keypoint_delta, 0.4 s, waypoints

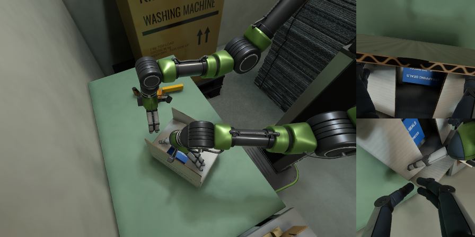R -129 560 322, 1 82 -58, 31 -55 -77, 5, tips 0 -12 146, 12 10 147, -12 10 146. L -20 645 240, -2 100 -6, -84 1 54, 126, tips 0 103 127, 12 -97 132, -12 -95 134. Base. Camera 1553, -4 84 55, 100 5 0

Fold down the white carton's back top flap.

R557475546494487479512482481t500499500i500500499m500500500 L512514532473493460467490451t500513486i500493495m500486490 B500500500
